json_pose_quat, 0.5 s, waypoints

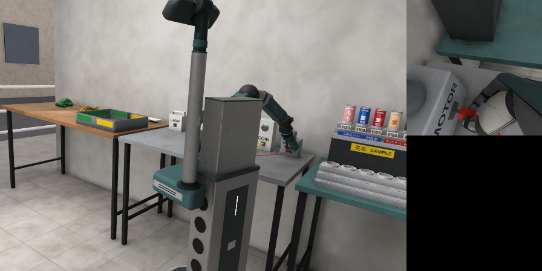R 51 -732 852, 57 -51 -64, -80 -18 -57, 5, tips 16 33 124, 15 61 126, 7 45 62. Base. Camera -824 899 1293, 68 -70 -22, -70 -71 9
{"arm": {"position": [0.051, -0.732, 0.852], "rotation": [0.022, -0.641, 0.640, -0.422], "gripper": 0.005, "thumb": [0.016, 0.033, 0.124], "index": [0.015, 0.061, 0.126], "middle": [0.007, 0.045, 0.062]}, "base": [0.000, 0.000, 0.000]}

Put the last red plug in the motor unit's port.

{"arm": {"position": [0.053, -0.740, 0.852], "rotation": [0.025, -0.642, 0.643, -0.418], "gripper": 0.000, "thumb": [0.017, 0.046, 0.120], "index": [0.017, 0.047, 0.122]}}
